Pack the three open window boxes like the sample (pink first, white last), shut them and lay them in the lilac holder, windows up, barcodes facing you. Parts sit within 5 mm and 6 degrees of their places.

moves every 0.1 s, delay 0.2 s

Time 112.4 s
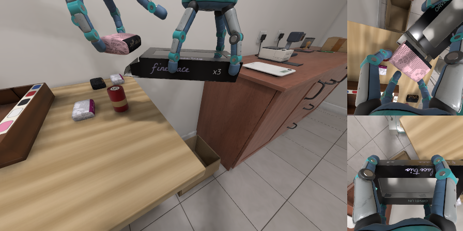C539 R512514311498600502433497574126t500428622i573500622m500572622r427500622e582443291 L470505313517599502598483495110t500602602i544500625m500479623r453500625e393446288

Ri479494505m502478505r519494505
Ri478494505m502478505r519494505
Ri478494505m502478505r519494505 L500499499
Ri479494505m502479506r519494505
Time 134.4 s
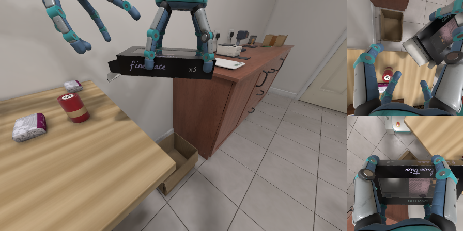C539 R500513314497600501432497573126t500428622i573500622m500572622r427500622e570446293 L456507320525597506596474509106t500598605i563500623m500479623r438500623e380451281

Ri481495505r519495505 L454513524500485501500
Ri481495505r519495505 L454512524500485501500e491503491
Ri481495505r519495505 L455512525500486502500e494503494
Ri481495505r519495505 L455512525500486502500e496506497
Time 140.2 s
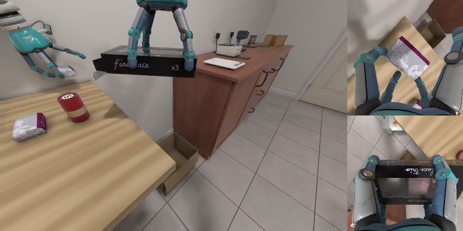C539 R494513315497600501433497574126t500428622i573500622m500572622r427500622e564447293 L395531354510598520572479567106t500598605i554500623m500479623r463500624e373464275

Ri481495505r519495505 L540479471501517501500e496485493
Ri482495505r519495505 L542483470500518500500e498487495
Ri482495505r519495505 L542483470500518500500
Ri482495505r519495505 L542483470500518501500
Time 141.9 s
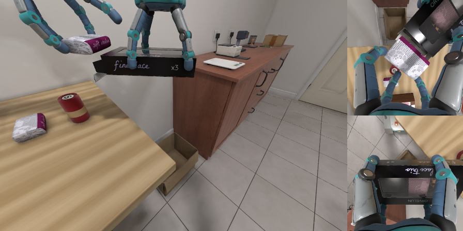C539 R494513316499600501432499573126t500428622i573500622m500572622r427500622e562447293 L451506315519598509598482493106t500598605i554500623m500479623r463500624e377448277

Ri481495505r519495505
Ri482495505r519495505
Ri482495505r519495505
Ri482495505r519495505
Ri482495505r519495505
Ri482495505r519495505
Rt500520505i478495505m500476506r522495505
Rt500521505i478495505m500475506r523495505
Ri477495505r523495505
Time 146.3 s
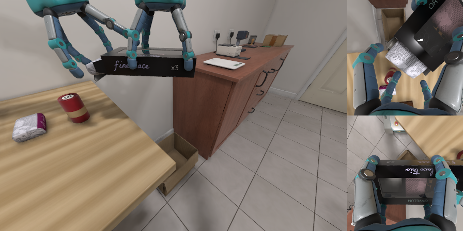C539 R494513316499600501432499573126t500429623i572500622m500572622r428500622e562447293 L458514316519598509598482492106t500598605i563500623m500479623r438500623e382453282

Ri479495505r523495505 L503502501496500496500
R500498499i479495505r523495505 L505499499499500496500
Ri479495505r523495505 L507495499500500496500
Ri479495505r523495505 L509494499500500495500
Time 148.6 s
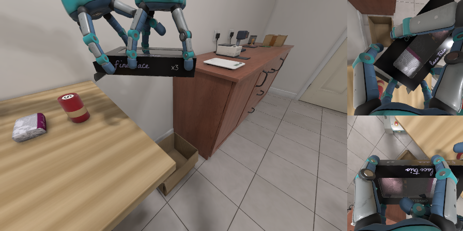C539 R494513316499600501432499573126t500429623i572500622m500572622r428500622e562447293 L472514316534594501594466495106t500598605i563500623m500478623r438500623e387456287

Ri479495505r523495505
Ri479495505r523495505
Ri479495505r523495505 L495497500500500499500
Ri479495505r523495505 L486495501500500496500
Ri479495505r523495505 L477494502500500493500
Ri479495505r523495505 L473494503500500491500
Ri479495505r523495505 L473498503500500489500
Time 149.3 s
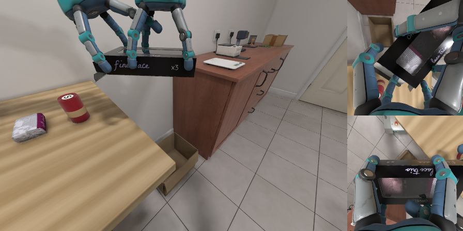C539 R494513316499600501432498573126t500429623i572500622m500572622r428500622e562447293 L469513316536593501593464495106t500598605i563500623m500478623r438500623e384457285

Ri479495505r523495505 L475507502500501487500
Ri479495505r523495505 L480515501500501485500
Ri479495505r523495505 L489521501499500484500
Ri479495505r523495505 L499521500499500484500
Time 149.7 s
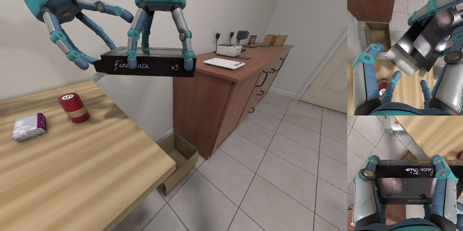C539 R494513316499600501432498573126t500429623i572500622m500572622r428500622e562447293 L458513318551586500586449495106t500598605i563500623m500478623r438500623e373461275

Ri479495505r523495505 L507516500500500485500
Ri479495505r523495505 L512508499500500487500
Ri479495505r523495505 L513500498499501489500
Ri479495505r523495505 L510492498500501492500
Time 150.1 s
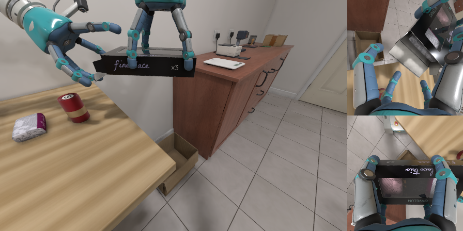C539 R494513316499600501432499573126t500429623i572500622m500572622r428500622e562447293 L457522318570572499571430495106t500598605i563500623m500478623r438500623e368471270

Ri479495505r523494505 L505486498500500495500
Ri479495505r523494505 L502483498500500497500e498492499
Ri479495505r523494505e500497499 L501483498500500498500
Ri479495505r523494505 L500487499500500498500
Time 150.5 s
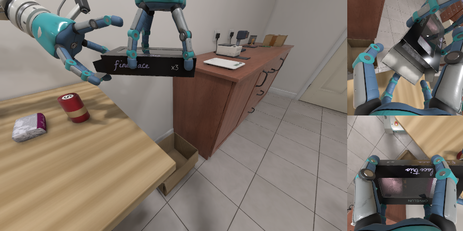C539 R494513316499600501432499573126t500429623i572500622m500572622r428500622e562447293 L461519318578562499562422495106t500598605i563500623m500478623r438500623e368475269

Ri479495505r523494505
Ri479495505r523494505
Ri479495505r523494505
Ri479495505r523494505
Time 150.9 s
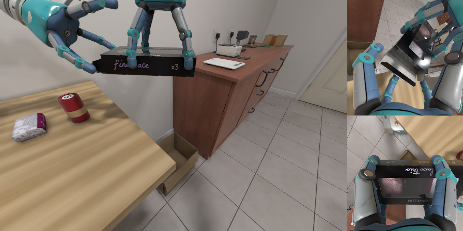C539 R494513316499600501432498573126t500429623i572500622m500572622r428500622e562446292 L462514318580560498560420495106t500598605i563500623m500478623r438500623e367472269

Ri479495505r523494505 Lt500493506i487500502r513500502
Ri479495505r523494505 Lt500483513
Ri479495505r523494505 Lt500482513i487500501r513500501
Ri479495505r523494505 Lt500484510i487500500r512500500
Ri479495505r523494505 Lt500487506i489500500r509500500
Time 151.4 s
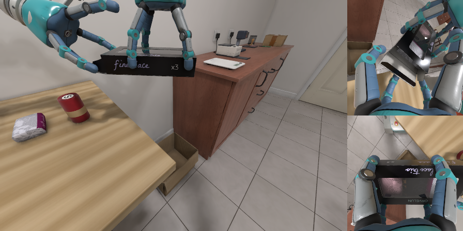C539 R494513316499600501432499573126t500429623i572500622m500572622r428500622e562446292 L462514318580560498560420495103t500595608i558500624m500478623r443500624e367472269

Ri479495505r523494505 Lt500487504i490500499r508500499
Ri479495505r523494505 Lt500488503i493500499r506500499
Ri479495505r523494505 Lt500488501r505500498
Ri479495505r523494505 Lt500491500
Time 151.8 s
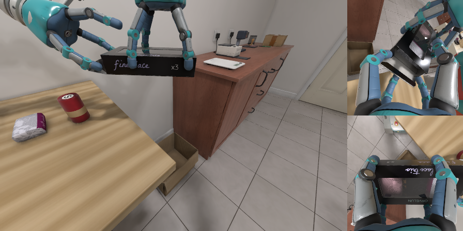C539 R494513316499600501432499573126t500429623i572500622m500572622r428500622e562446292 L462515318580560498560420495080t500572622i542500624m500478623r457500625e367472269

Ri479495505r523494505 Lt500495500
Ri479495505r523494505
Ri479495505r523494505
Ri479495505r523494505
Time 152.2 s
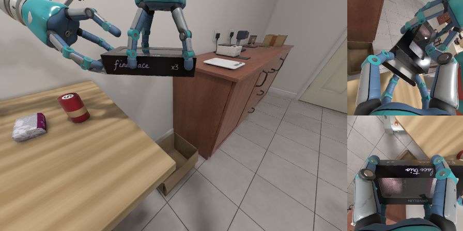C539 R494513316499600501432499573126t500429623i572500622m500572622r428500622e562446292 L462515318580560498560420495068t500560623i539500623m500478623r462500623e367472269

Ri479495505r523494505 L501498499500500501500
Ri479495505r523494505 L503497499500500503500
Ri479495505r523494505 L504497499500500504500
Ri479495505r523494505 L505497499500500504500
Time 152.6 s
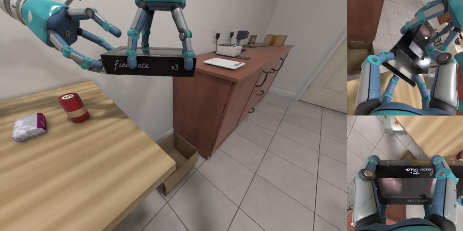C539 R494513316499600501432499573126t500429623i572500622m500572622r428500622e562446292 L462514318579561498561421495068t500560623i539500623m500478623r462500623e367472269

Ri479495505r523494505 L505497499500500504500
Ri479495505r523494505 L504497499500500504500
Ri479495505m499476505r523494505 L503496499501500506500
Ri479495505r523494505 L503496498501500509500
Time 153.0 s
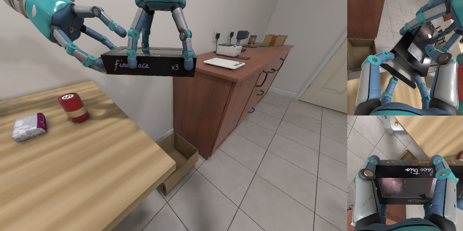C539 R494513316499600501432499573126t500429623i572500622m500572622r428500622e562446292 L464514318575566498566425495068t500560623i538500623m500478623r462500623e369470271

Ri479495505r523494505 L503495498500500512500i499500499
Ri479495505r523494505 L503495498500500514500
Ri479495505r523494505 L503495498501500515500i498500499
Ri478495505r523494505 L503494498501500516500i498500500
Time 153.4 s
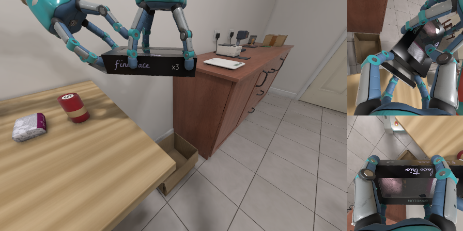C539 R494513316499600501432498573126t500428623i572500622m500572622r428500622e562446292 L464513318565576499576435495068t500560623i538500623m500478623r462500623e372465274

Ri478495505r523494505 L503494498501500516500r500500501
Ri478495505r523494505 L503495499501500516500i499500501
Ri479495505r523494505 L503495499501500514500i499500502
Ri479495505r523494505 L502495499501500511500m500502500
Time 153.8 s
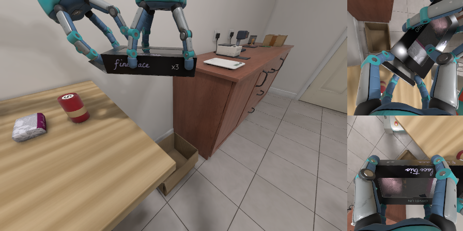C539 R494513316499600501432498573126t500429623i572500622m500572622r428500622e562446292 L464512318545589500589455495069t500560623i538500623m500478623r462500623e378458280

Ri479495505r523494505 L502496498500500507500i500500501m500503499
Ri479495505r523494505 L501497499500500503500
Ri478495505r523494505
Ri478495505r523494505
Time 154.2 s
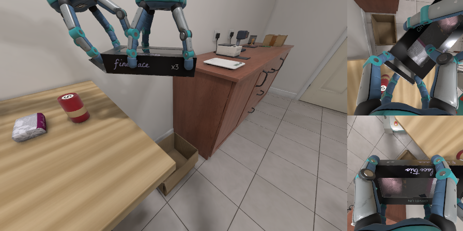C539 R494513316498600501432498573126t500428623i572500622m500572622r428500622e562446292 L465511318532595501595469495069t500560623i538500624m500477624r461500624e384453284

R500499499500500499500i479495505r523494505
Ri479495505m499476506r523494505 Li513500500m500502499r487500500
Ri479495505r523494505
Ri478495506r523494506 Li513500500m500503498r487500500
Ri478495506r523494506 Li513500499m500504497r487500499
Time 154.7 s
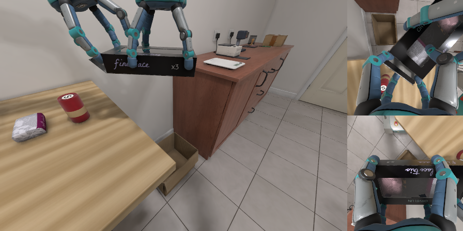C539 R494513316499600501432498573126t500429623i572500622m500572622r428500622e562446292 L465511318531595501595469495069t500560623i541500625m500477624r459500624e384453284

Ri479495505m499476506r523494505 Li513500499m500505497r487500498
Ri479495505r523494505 Li513500499r491500500
Ri479495505r523494505 Li513500498m500504499r495500500
Ri479495505m499476506r523494505 Li509500499m500499502r497500501
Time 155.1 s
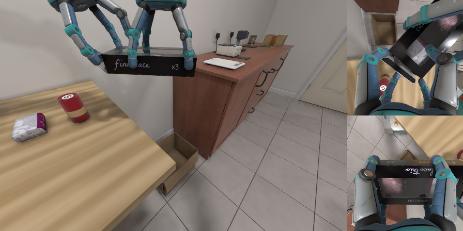C539 R494513316499600501432498574126t500429623i572500622m500572622r428500622e562446292 L465511318532595501595468495066t500560623i553500624m500480622r444500623e384453284

R500498499i479495505r523494505 Li505500500m500497502r498500501
Ri479495505r523494505 Lr498500500
Ri479495505r523494505
Ri479496505r523494505 Lr499500499
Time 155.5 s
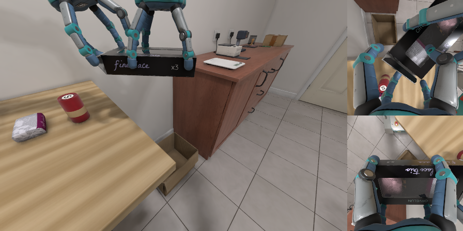C539 R494513316499600501432499573126t500429623i572500622m500572622r428500622e562446292 L465511318532595501595468495067t500560623i563500623m500480623r439500624e384453284

Ri479496505r523494505
Ri479496505r523494505
Ri479496505r523494505
Ri479496505r523494505 L502498498500500498500
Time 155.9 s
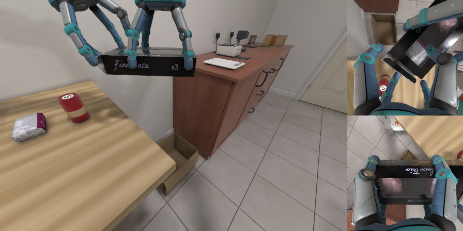C539 R494513316499600501432499573126t500429623i572500622m500572622r428500622e562446292 L465511318532595501595468495068t500560623i563500623m500479623r438500623e384453284

Ri479496505r523494505 L504497498500500497500
Ri479496505r523494505 L504496499500500497500
Ri479496505r523494505 L504496499500501496500
Ri479496505m499475506r523494505 L504496499501501496500
Ri479496505m499475506r523494505 L504497499501500497500
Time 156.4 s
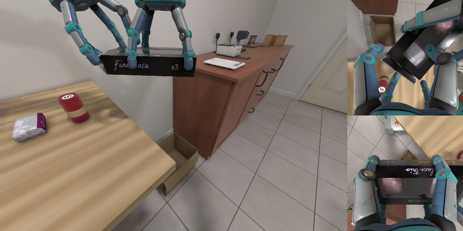C539 R494513316499600501432499573126t500429623i572500622m500572622r428500622e562446292 L466510317535594501594465495068t500560623i563500623m500479623r437500623e384454284

Ri479496505r523494505 L504498498500500498500
Ri479496505r523494505 L503498498499500498500
Ri479496505r523494505 L503498499500500498500
Ri479496505r523494505 L503498499500500498500
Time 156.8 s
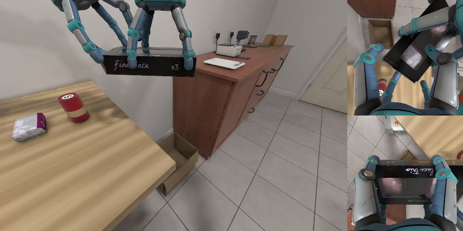C539 R494513316499600501432499573126t500429623i572500622m500572622r428500622e562446292 L468509317539592501592461494068t500560623i563500623m500479623r437500623e383454284

Ri479496505r523494505 L503497499500500498500
Ri479496505r523494505 L502497499500500498500
Ri479496505r523494505 L501498499
Ri479496505r523494505
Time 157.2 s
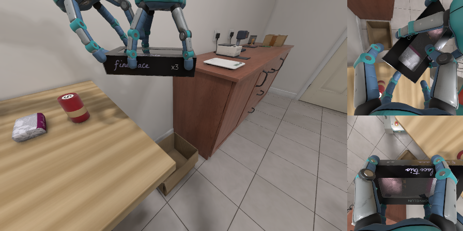C539 R494513316499600501432499573126t500429623i572500622m500572622r428500622e562446292 L469509317542591501591458494068t500560623i563500623m500478623r437500623e383455284

Ri479496505r523494505 Lm500502500
Ri479496505r523494505 Lm500503500
Ri479496505r523494505 L498498499m500505500
Ri479496505r523494505 L489496499500500501500
Ri479496505r523494505 L478493500500500503500m500505499
Ri479496505r523494505 L469491501501500505500m500500499
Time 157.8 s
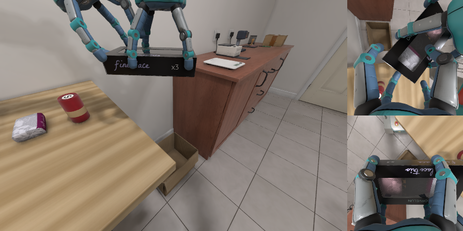C539 R494513316499600501432499573126t500429623i572500622m500572622r428500622e562446292 L469509317543590501590457494068t500560623i563500623m500478624r437500623e382455283

Ri479496505r523494505 L464490501501500507500m500498500
Ri479496505r523494505 L460490500500500509500m500497500
Ri479496505r523494505 L460490500500500509500m500497500e488487484
Ri479496505r523494505 L467492500500500507500m500498500
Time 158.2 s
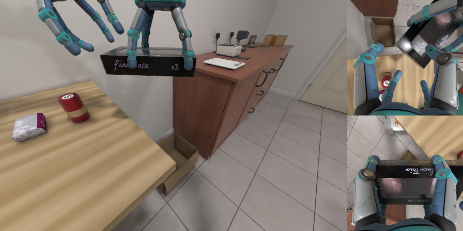C539 R494513316499600501432499573126t500429623i572500622m500572622r428500622e562446292 L457506318536593501593464494065t500560623i563500623m500481623r437500623e377453278

Ri479496505r523494505 L478494500500500505500
Ri479496505r523494505 L490497500
Ri479496505r523494505 L497498500
Ri479496505r523494505
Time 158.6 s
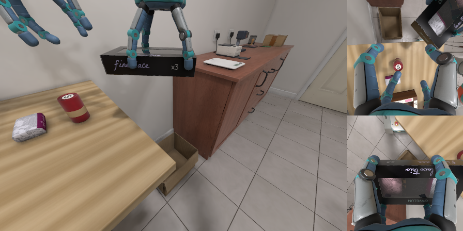C539 R494513316499600501432499573126t500429623i572500622m500572622r428500622e562446292 L443503318527596501596473494068t500560623i563500623m500479623r437500623e372449272

Ri479496505r523494505
Ri479496505r523494505 Lt500501502
Ri479496505r523494505 Lt500508499
Ri479496505r523494505 Lt500518494
Ri479496505r523494505 Lt500520492
Ri479496505r523494505 Lt500519491
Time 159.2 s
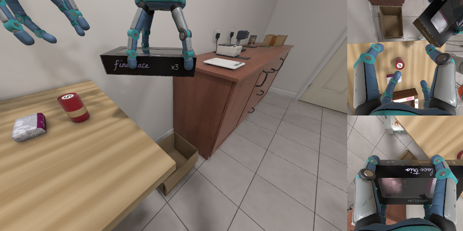C539 R494513316499600501432499573126t500429623i572500622m500572622r428500622e562446292 L441503318526597501596474494070t500562624i563500623m500479623r437500623e372449272

Ri479496505r523494505 Lt500512494
Ri479496505r523494505 Lt500509495
Ri479496505r523494505 Lt500506497
Ri479496505r523494505 Lt500505497
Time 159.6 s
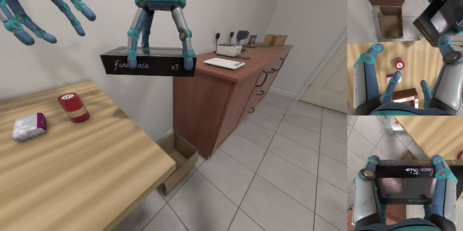C539 R494513316499600501432499573126t500429623i572500622m500572622r428500622e562446292 L442503318526597501596474494093t500585615i563500623m500479623r437500623e372449272

Ri479496505r523494505 Lt500505497
Ri479496505r523494505 Lt500505497
Ri479496505r523494505 Lt500505497
Ri479496505r523494505 Lt500505496
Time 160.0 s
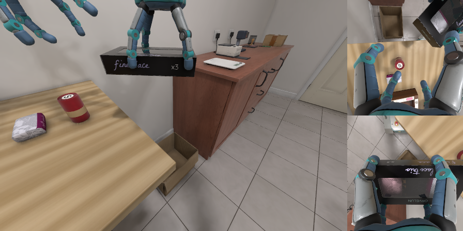C539 R494513316499600501432499573126t500429623i572500622m500572622r428500622e562446292 L442503318526597501596474494100t500592610i563500623m500479623r437500623e372449272

Ri479496505r523494505 Lt500505495 B500500499
Ri479496505r523494505 Lt500504496 B498500493
Ri479496505r523494505 Lt500501499 B495500482
Ri479496505r523494505 Lt500499501 B492500470
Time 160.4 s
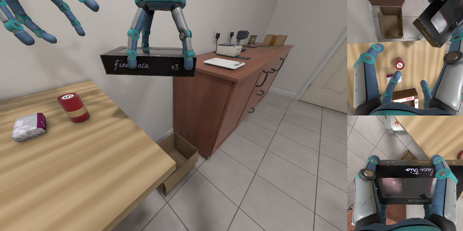C539 R494513316499600501432499573126t500429623i572500622m500572622r428500622e562446292 L442503318526597501596474494107t500599605i563500623m500479623r437500623e372449272

R501498498i479496505r523494505 L501498498t500498501 B488499460
Ri479496505r523494505 B486498450
Ri479496505r523494505 L501498499 B484497440
R501498500i479496505r523494505 B481496430
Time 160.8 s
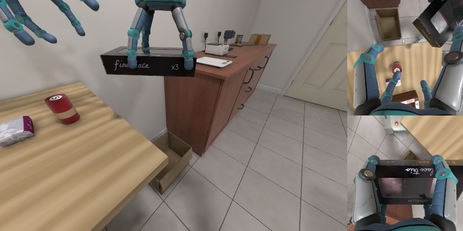C539 R494513316499600501432499573126t500429623i572500622m500572622r428500622e561446294 L442503318526597501596474494106t500598606i563500623m500479623r437500623e371449271

Ri479496505r523494505 L501499500 B479494419
Ri479496505r523494505 B479493408
R501499500i479496505r523494505 B478492399
R502500501500501500500i479496505r523494505 L501500502 B476491394
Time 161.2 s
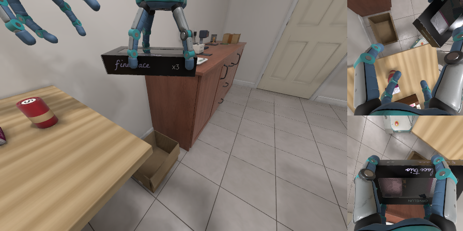C538 R494513316499600501432499573126t500429623i572500622m500572622r428500622e562446293 L442503319526597501596474494106t500598605i563500623m500479623r437500623e372449272

Ri479496505r523494505 L501499500 B475489393
Ri479496505r523494505 B475486397
Ri479496505r523494505 B476483401
Ri479496505r523494505 B478481404
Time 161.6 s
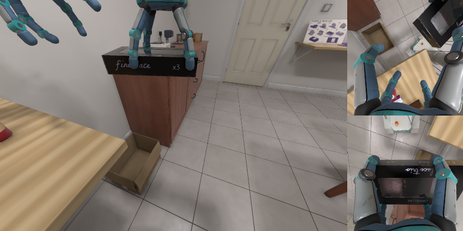C538 R494513316499600501433499574126t500429623i572500622m500572622r428500622e560446296 L442503319526597501596474494106t500598605i563500623m500479623r437500623e371449270

Ri479496505r523494505 B479479410
Ri479496505r523494505 B481476419
Ri479496505r523494505 B483474428
Ri479496505r523494505 L499499500 B486472438
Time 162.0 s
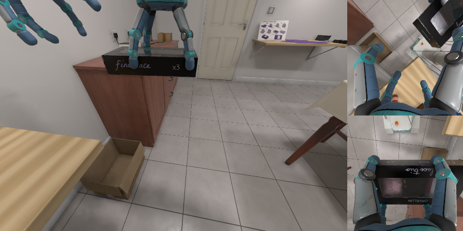C538 R494513316499600501433499574126t500429623i572500622m500572622r428500622e561446295 L442503319526597501596474494106t500598605i563500623m500479623r437500623e371449271

Ri479496505r523494505 B489471447
Ri479496505r523494505 B492469463
R499499500i479496505r523494505 L499499500 B494468479
R498498498500499500500i479496505r523494505 B491467487
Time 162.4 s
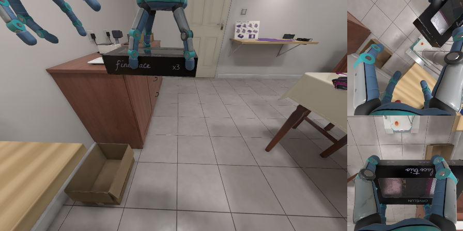C539 R494513316499600501433499574126t500429623i572500622m500572622r428500622e562446293 L442503319526597501596474494106t500598605i563500623m500479623r437500623e372449272

Ri479496505r523494505 B484467489
R499497497i479496505r523494505 B476469481
Ri479496505r523494505 L500498497 B471470478
Ri479496505r523494505 B465470477
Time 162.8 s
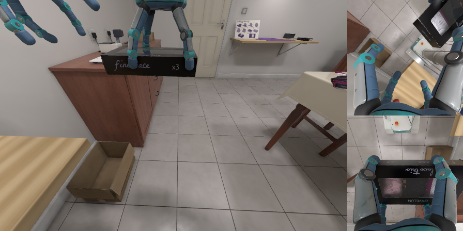C539 R494513315499600501432499573126t500429623i572500622m500572622r428500622e562446293 L442503318526597501596474494106t500598605i563500623m500479623r437500623e372448273

Ri479496505r523494505 L500499499 B458471477
Ri479496505r523494505 B453472477
Ri479496505r523494505 B448473477
Ri479496505r523494505 B442474477
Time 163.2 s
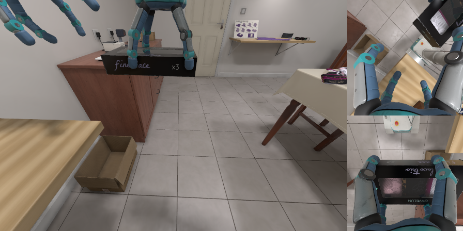C539 R494513316499600501432499573126t500429623i572500622m500572622r428500622e562446295 L442503318526597501596474494106t500598605i563500623m500479623r437500623e372449274

Ri479496505r523494505 B437475477
Ri479496505r523494505 B434477477
Ri479496505r523494505 B432478476
Ri479496505r523494505 B430479476
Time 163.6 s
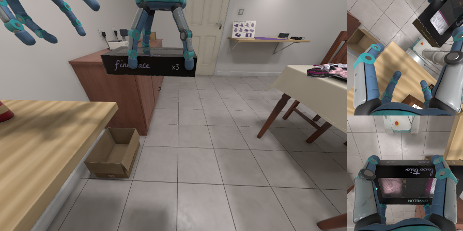C539 R494513316499600501432499573126t500429623i572500622m500572622r428500622e562446296 L442503318526597501596474494106t500598605i563500623m500479623r437500623e372449275

Ri479496505r523494505 B429481477
Ri479496505r523494505 B429482477
Ri479496505r523494505 B429483477
Ri479496505r523494505 B430484477
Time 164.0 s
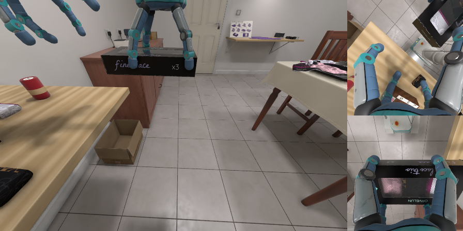C539 R494513316499600501432499573126t500429623i572500622m500572622r428500622e562446296 L442503318526597501596474494106t500598605i563500623m500479623r437500623e372449276

Ri479496505r523494505 B432486477
Ri479496505r523494505 B435487477
Ri479496505r523494505 B439488477
Ri479496505r523494505 B444489477
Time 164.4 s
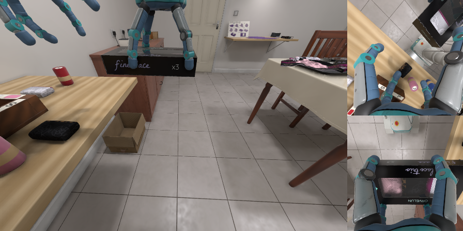C538 R494513316499600501432499573126t500429623i572500622m500572622r428500622e562446296 L442503318526597501596474494106t500598605i563500623m500479623r437500623e372449276

Ri479496505r523494505 B449490477
Ri479496505r523494505 L499499500 B454490477
Ri479496505r523494505 B460491477
Ri479497505r523494505 L500499500 B467491477
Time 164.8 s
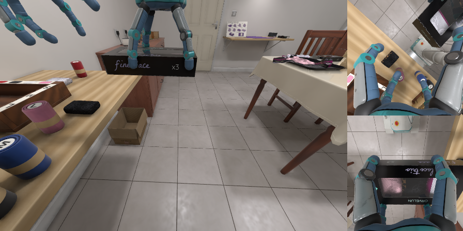C538 R494513316499600501432499573126t500429623i572500622m500572622r428500622e562446295 L442503318526597501596474494106t500598605i563500623m500479623r437500623e372449275

R500499500i479497505r523494505 B474492477
Ri479497505r523494505 B481492477
Ri479497505r523494505 B488492477
Ri479497505r523494505
